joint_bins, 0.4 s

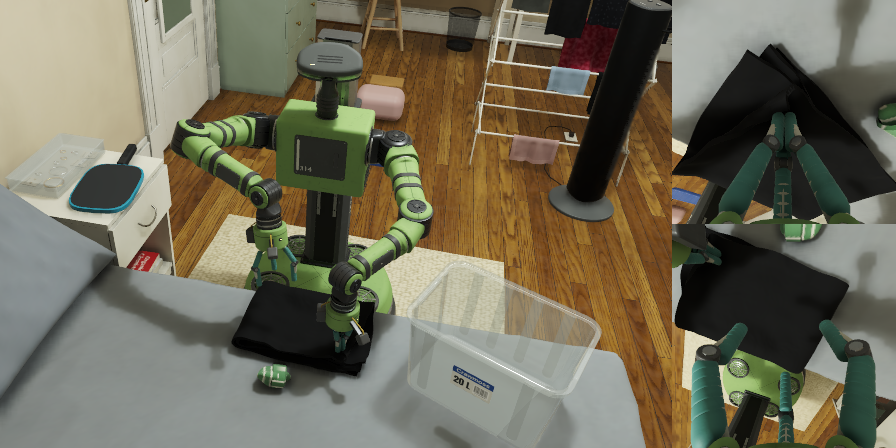R joints 111 23 -108 94 -79 66 18, 522 -27 174, 20 17 -97, 77 -64 4, 89. L joints 83 22 -91 58 86 -83 -74, 599 161 45, 1 0 -100, 94 -34 0, 2. Torso joints 376. Camera 1692 281 1222, -80 -11 -58, -18 98 6

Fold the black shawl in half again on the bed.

128 128 128 128 128 128 128 222 128 128 129 123 128 128 123 0 128
